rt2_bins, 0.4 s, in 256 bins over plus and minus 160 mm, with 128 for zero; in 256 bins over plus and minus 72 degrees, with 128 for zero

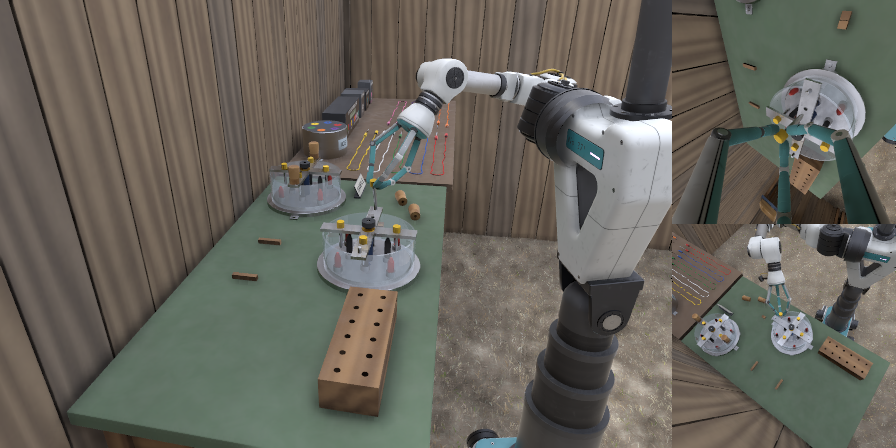R 373 -330 187, 58 30 -76, -74 59 -33, 15, tips 0 -15 199, 10 6 198, -13 8 199. Base. Camera 489 738 625, -2 -89 -45, -100 3 -2

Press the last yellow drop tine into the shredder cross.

0 128 128 117 132 122 128 255 128 128 128 128 128 128 128 128 128 128 128 128
